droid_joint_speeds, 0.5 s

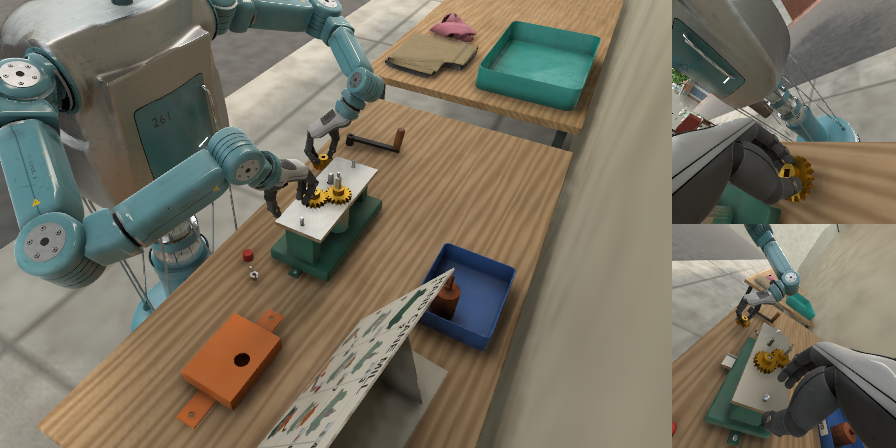R joints 70 36 -60 108 83 -69 -9, 451 -49 192, -6 9 -99, 29 95 7, 45, tips 15 16 124, 21 76 125, 4 77 125. L joints 66 65 -79 106 109 -81 -99, 335 275 66, 1 0 -100, 70 72 1, 18, tips 16 -29 124, 22 -61 126, 4 -63 126. Torso joints 308. Base. Camera 861 -609 797, -35 63 -69, 87 49 1

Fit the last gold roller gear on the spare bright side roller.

[-0.29, 0.62, 0.26, 0.20, 0.05, 0.24, 0.32, 0.53, 0.000, 0.000, 0.000, 0.000, 0.000, 0.000, 0.000, 0.000, 0.000, 0.14, 0.33, 0.24, 0.33, 0.23, 0.15, 0.69, 0.97, 0.002, -0.008, -0.005, 0.000, 0.005, -0.004, 0.001, 0.003, -0.002, 0.000, 0.000, 0.000, 0.000]
